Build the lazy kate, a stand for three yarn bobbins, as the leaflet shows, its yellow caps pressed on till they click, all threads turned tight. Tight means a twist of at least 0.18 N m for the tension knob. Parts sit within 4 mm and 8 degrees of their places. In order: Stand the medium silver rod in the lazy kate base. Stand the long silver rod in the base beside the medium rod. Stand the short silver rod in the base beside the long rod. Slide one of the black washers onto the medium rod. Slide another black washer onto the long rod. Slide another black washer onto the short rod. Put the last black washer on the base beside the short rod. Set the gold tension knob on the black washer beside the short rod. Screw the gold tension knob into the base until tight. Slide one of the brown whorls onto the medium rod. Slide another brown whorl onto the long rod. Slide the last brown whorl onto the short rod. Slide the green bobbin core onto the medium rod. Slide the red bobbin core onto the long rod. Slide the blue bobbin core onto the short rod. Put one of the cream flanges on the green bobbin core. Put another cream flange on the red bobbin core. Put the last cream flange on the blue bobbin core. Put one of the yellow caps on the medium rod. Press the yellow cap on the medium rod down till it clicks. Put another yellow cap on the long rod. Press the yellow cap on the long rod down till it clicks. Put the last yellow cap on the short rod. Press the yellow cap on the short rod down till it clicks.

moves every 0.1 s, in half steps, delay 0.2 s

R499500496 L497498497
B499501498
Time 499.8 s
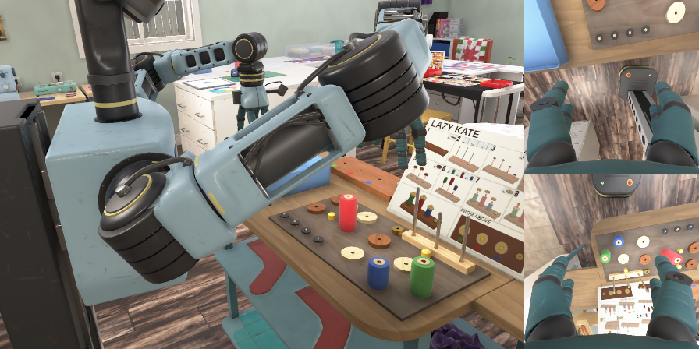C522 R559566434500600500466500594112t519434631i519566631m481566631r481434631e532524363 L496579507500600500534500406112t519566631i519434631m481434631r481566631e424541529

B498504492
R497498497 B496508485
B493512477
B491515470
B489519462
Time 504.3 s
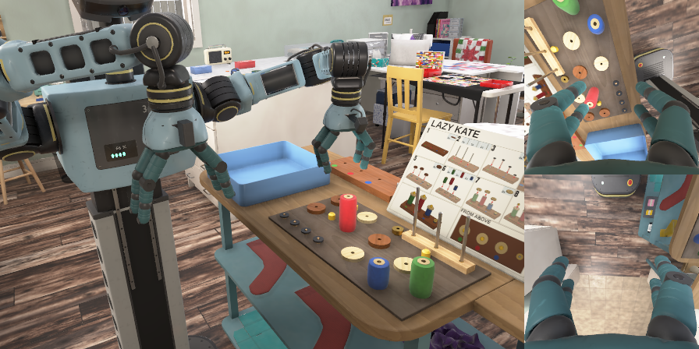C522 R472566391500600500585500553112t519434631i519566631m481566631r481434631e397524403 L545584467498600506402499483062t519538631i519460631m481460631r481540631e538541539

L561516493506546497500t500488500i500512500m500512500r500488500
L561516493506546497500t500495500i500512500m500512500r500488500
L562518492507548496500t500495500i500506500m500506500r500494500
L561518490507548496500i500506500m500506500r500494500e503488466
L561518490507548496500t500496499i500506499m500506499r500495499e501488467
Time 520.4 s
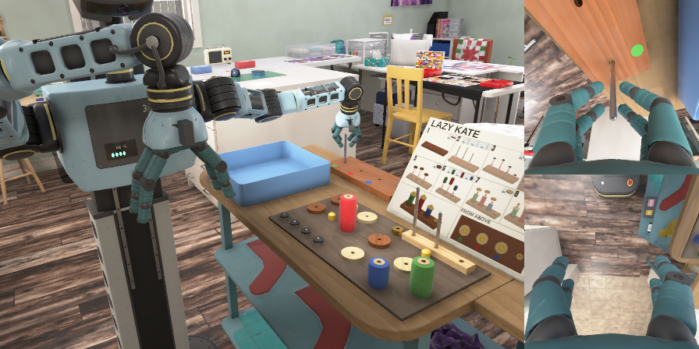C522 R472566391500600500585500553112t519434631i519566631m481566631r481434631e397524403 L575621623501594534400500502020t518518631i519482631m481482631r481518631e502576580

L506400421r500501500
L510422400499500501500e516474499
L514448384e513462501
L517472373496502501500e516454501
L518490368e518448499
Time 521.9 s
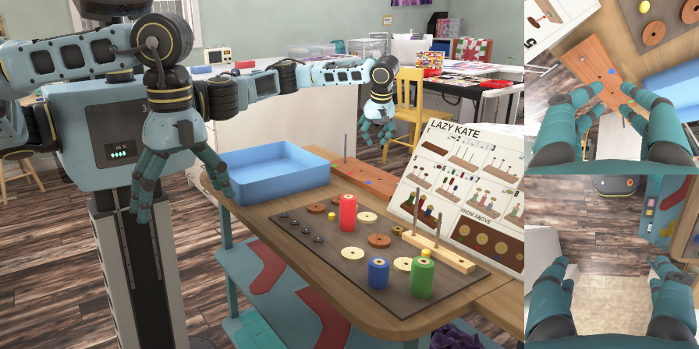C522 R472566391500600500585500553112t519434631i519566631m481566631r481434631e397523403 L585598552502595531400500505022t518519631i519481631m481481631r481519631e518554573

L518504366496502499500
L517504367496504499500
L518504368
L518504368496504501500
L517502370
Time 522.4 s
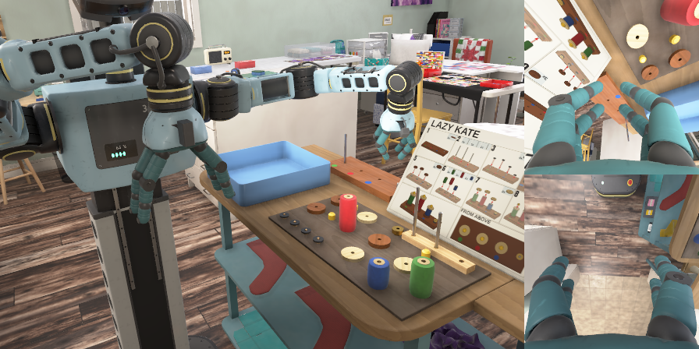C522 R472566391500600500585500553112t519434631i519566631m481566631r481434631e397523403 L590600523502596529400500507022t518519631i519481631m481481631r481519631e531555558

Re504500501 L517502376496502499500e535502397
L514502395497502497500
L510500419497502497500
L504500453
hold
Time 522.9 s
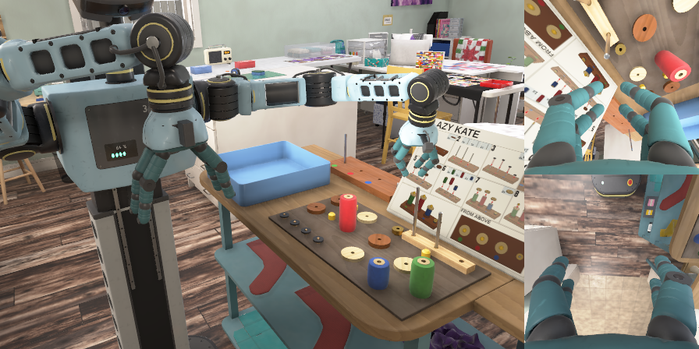C522 R472566391500600500585500553112t519434631i519566631m481566631r481434631e397523403 L594601496501596527400499509022t518519631i519481631m481481631r481519631e540556537

L499498496
hold
hold
hold
hold
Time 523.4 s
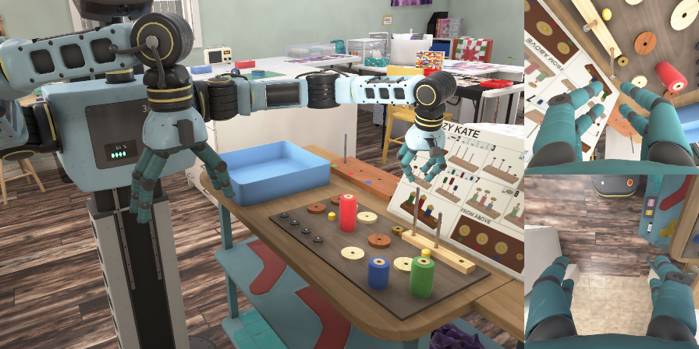C522 R472566391500600500585500553112t519434631i519566631m481566631r481434631e397523403 L595601490502597526400500509022t518519631i519481631m481481631r481519631e541556531

hold
L496496501
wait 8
L496516501
L496536501
L496552501
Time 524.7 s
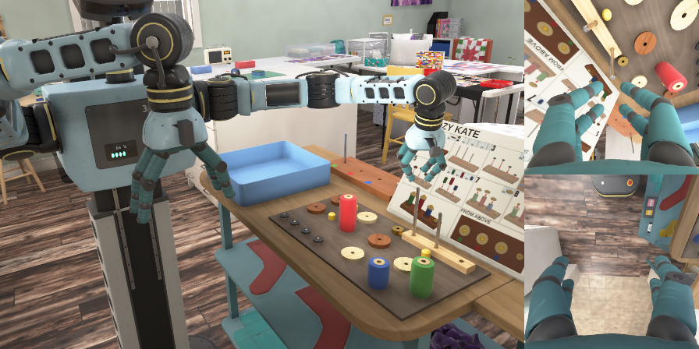C522 R472566391500600500585500553112t519434631i519566631m481566631r481434631e397523403 L595601490502597526400500509022t518519631i519481631m481481631r481519631e541556531

L496558501
L496558501
L496558501
L496556501
L496550501
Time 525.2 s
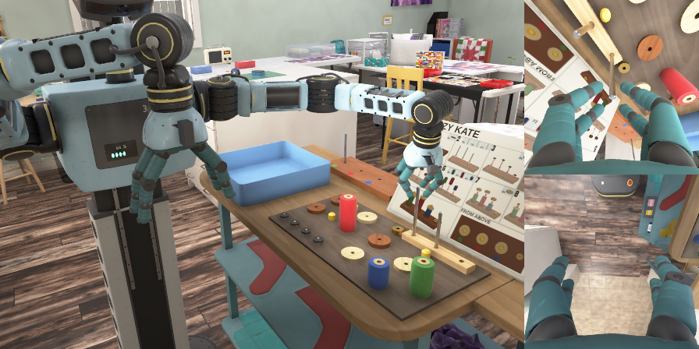C522 R472566391500600500585500553112t519434631i519566631m481566631r481434631e397523403 L595613490502596526400500509022t518519631i519481631m481481631r481519631e541559532

L497534500
hold
hold
hold
hold
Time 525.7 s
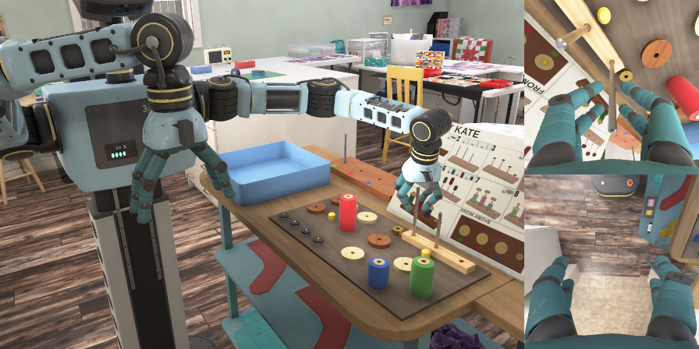C522 R472566391500600500585500553112t519434631i519566631m481566631r481434631e397523403 L595621490502597526400500509022t518519631i519481631m481481631r481519631e541561532

hold
L497498503t500495500i500506500m500506500r500495500
hold
Lt500495500i500506500m500506500r500495500
Lt500495500i500506500m500506500r500495500
Lt500495500i500506500m500506500r500495500
Lt500495500i500506500m500506500r500495500
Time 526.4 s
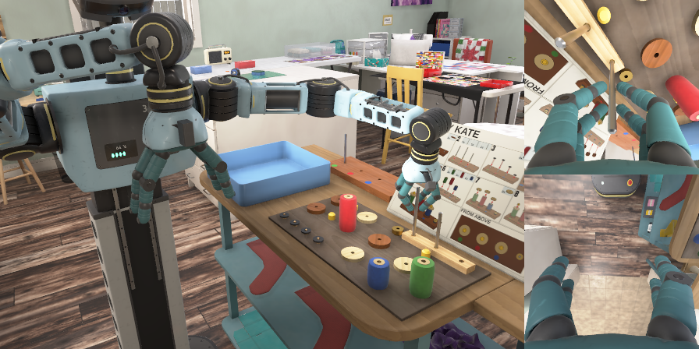C522 R472566391500600500585500553112t519434631i519566631m481566631r481434631e397523403 L595621490502597526400500509010t518514631i519487631m481487631r481514631e541561532

Lt501500500i500501500m500506500r500495500
Lr500495500
Lt500496498i500507497m500504498r500497498
Lt500490496i500515493m500512493r500489494
Lt500485494i500522489m500519489r500481490
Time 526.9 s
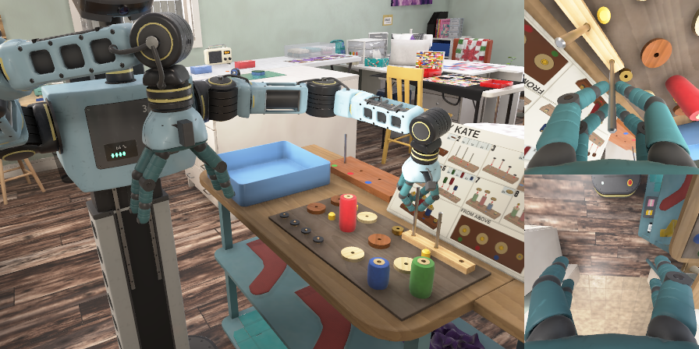C522 R472566391500600500585500553112t519434631i519566631m481566631r481434631e397523403 L595621490502597526400500509006t519512631i519489632m481494632r481508632e541561532

Lt500484492i500524487m500521487r500479488
Lm500520488
Lt500490496i500518492m500514493r500486493
Lt500494498i500512495m500508496r500492496
hold
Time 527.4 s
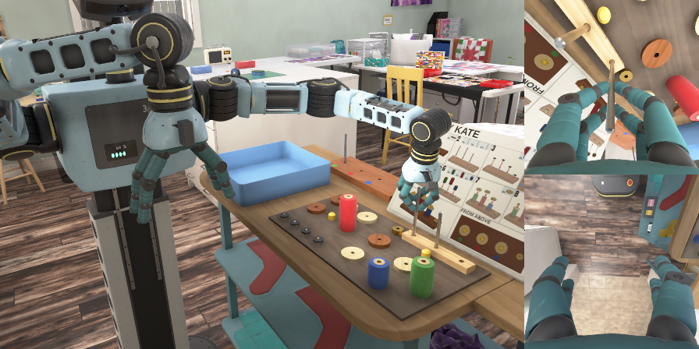C522 R472566391500600500585500553112t519434631i519566631m481566631r481434631e397523403 L595621490502597526400500509002t519509631i519491632m481496630r481507630e541561532

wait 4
Lt500496499i500506498m500504498r500496498
Lt501500500i500499500m500499500r500500501
Lt500502500i500498500m500498500r500502500
Lt500504500i500496500m500496500r500504500
Lt499508500i500493499m500490500r500508500
Lt499506500i500494499
Lt500503499i500497499m500493500
Lr500503500
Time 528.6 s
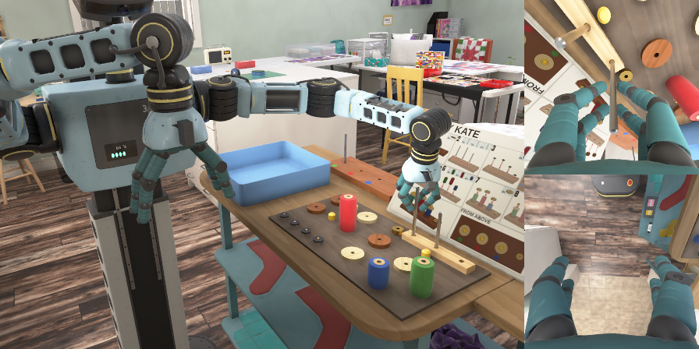C522 R472566391500600500585500553112t519434631i519566631m481566631r481434631e397523403 L595621490502597526400500509015t519516631i519485632m481488631r481513631e541561532

Lt500499500
L497498500
hold
hold
Lt500495500i500505500m500505500r500495500
L497496500
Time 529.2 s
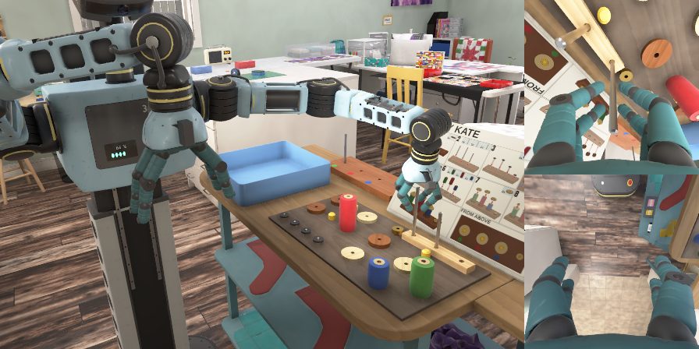C522 R472566391500600500585500553112t519434631i519566631m481566631r481434631e397523403 L595621490502597526400500509017t519517631i519483631m481483631r481517631e541561532

Lt500495500r500495500
Lt500495500i500505500m500505500r500495500
Lt500495500m500505500r500495500
Lt500499500i500500501m500505500r500495500
Li500499500m500505500r500495500
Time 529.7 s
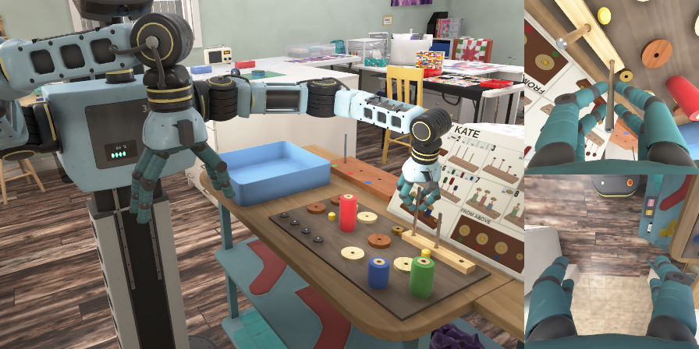C522 R472566391500600500585500553112t519434631i519566631m481566631r481434631e397523403 L595621490502597526400500509006t519510631i519488631m481489631r481511631e541561532

Lt500496499i500505498m500503499r500497499
Lt500490496i500514494m500510495r500490495
Lt500486493i500522489m500518489r500482489
Lt500485492i500524487m500520488r500480488
hold
Lt500486493
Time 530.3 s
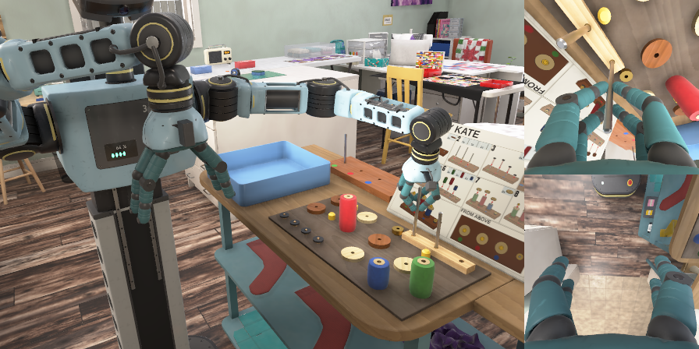C522 R472566391500600500585500553112t519434631i519566631m481566631r481434631e397523403 L595621490502597526400500509003t519508631i519489631m481495630r481506630e541561532

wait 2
L497474500
L496446501
L496412507
L494394523
L492414559
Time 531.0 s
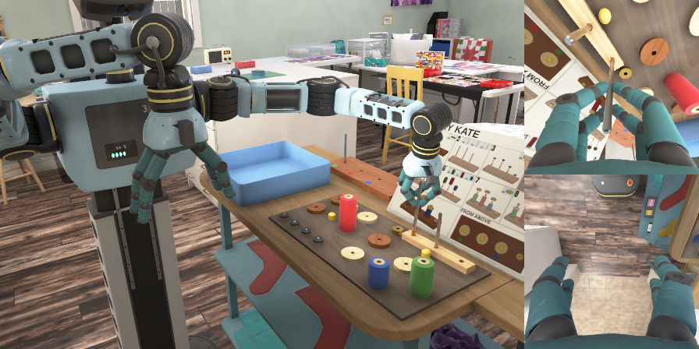C522 R472566391500600500585500553112t519434631i519566631m481566631r481434631e397523403 L595616490502597526400500509002t519507630i519489631m481495630r481505630e541560532

L489448596
L487484626
L487502637
L484510640
L484512637e453492589
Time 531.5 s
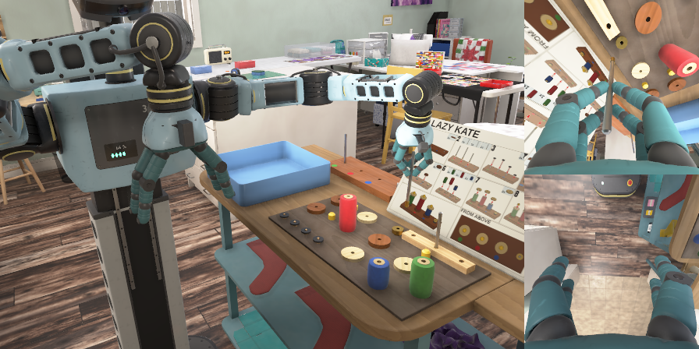C522 R472566391500600500585500553112t519434631i519566631m481566631r481434631e397523403 L594603506503597526400501510002t519507630i519489631m481495630r481505630e538556544

L484512637e449496582
L484514637
L484514640
L484514640
L486512639500502500500
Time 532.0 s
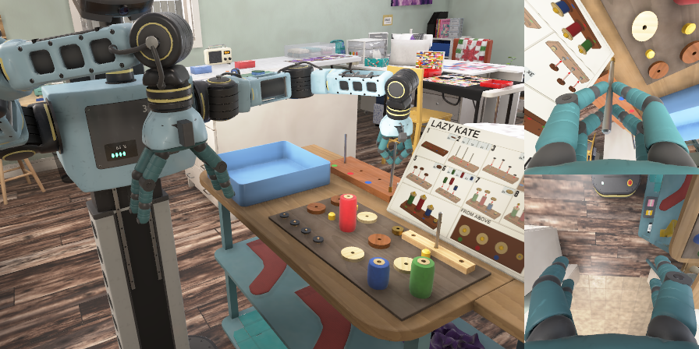C522 R472566391500600500585500553112t519434631i519566631m481566631r481434631e397523403 L591606536503597526400500509002t519507630i519489631m481495630r481505630e527555563

L484512637
L484514637e453498538
L484514637e456502533
L484514637e466504525
L484512637e467504521
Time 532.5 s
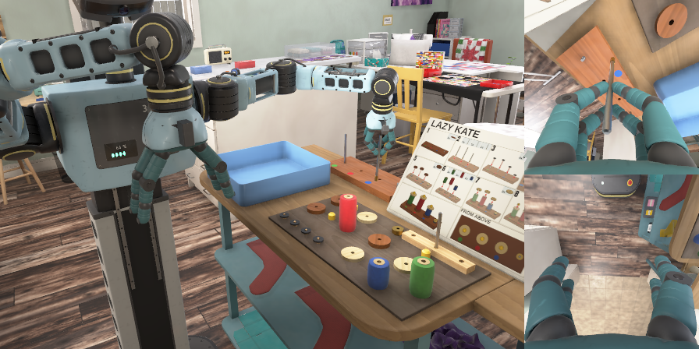C522 R472566391500600500585500553112t519434631i519566631m481566631r481434631e397523403 L589610566503597525401500510002t519507630i519489631m481495630r481505630e515553575

L486512636
L486512630
L489510610
L490506583
L493502549
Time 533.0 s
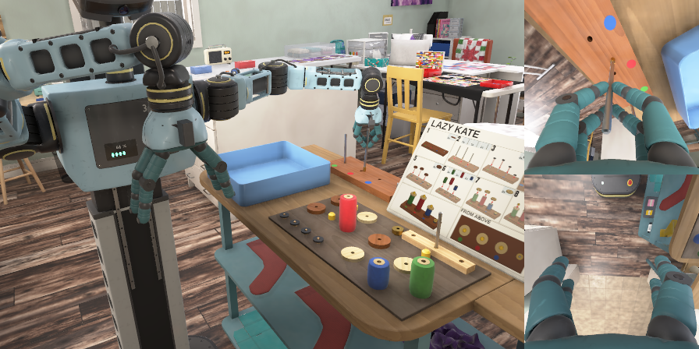C522 R472566391500600500585500553112t519434631i519566631m481566631r481434631e397523403 L587613595502597525401500510002t519507630i519489631m481495630r481505630e509554580

L494500523
hold
hold
Lt500487494i500524487
hold
hold
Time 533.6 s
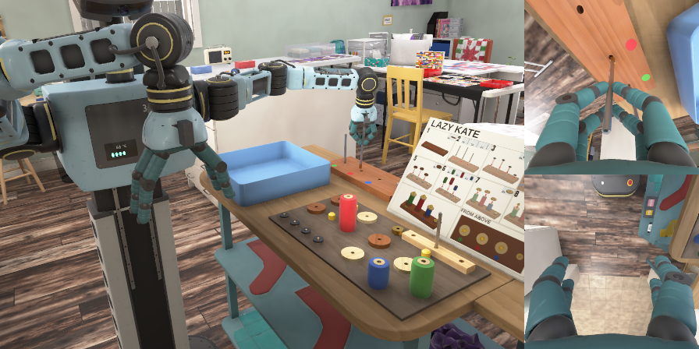C522 R472566391500600500585500553112t519434631i519566631m481566631r481434631e397523403 L586614604503597525401500510002t519507630i519489631m481495630r481505630e508554580

hold
L500498500
hold
hold
hold
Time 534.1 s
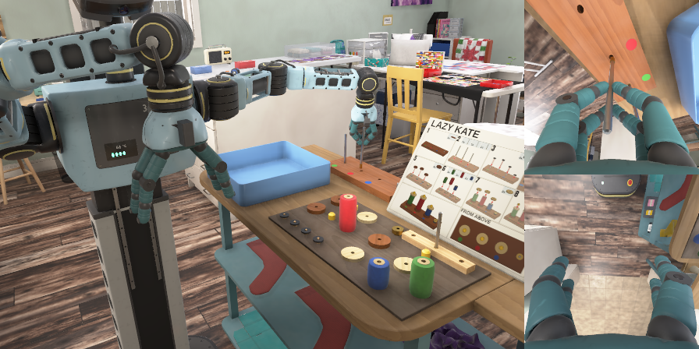C522 R472566391500600500585500553112t519434631i519566631m481566631r481434631e397523403 L586614604503597526401500510002t519507631i519489631m481495630r481505630e508554580

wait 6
L497502500
L497506500
L500510500
L500512500
L499512501
L497512500
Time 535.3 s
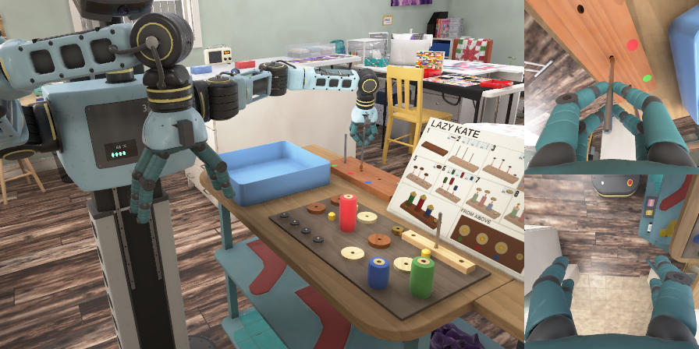C522 R472566391500600500585500553112t519434631i519566631m481566631r481434631e397523403 L586615604503597526401500510002t519507631i519489631m481495630r481505630e509555580

L496512501
L497512500
L497512500
L497512500
L497510500
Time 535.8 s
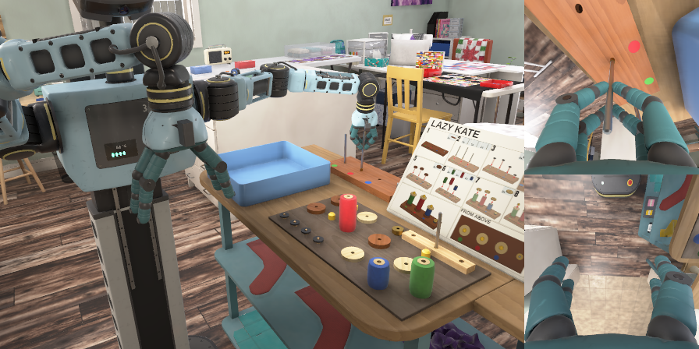C522 R472566391500600500585500553112t519434631i519566631m481566631r481434631e397523403 L586619604503597526401500510002t519507631i519489631m481495630r481505630e509556579

L497504500
hold
hold
Lt500489495i500520490m500515492r500485492
Lt500496498i500508497m500506497r500494497
Lt500501500i500499500m500499500r500501500
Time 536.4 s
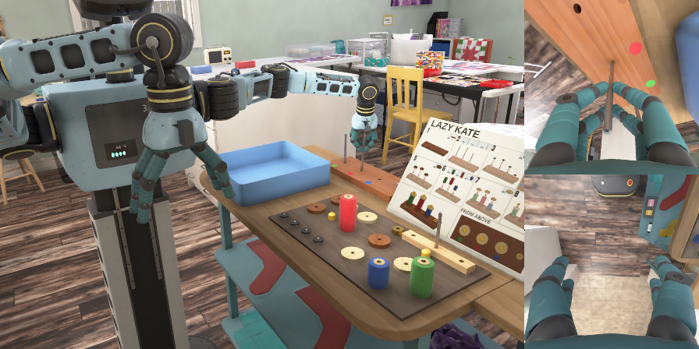C522 R472566391500600500585500553112t519434631i519566631m481566631r481434631e397523403 L587621604503597526401500510002t519507631i519489631m481495630r481505630e510556579

Lt500503500i500497500m500497500r500503500
Lt500504500i500495500m500495500r500504500
Lt500509499i500491499m500491500r500509500
Lt500507500i500495500m500491501r500509501
Li500498500
Li500501500
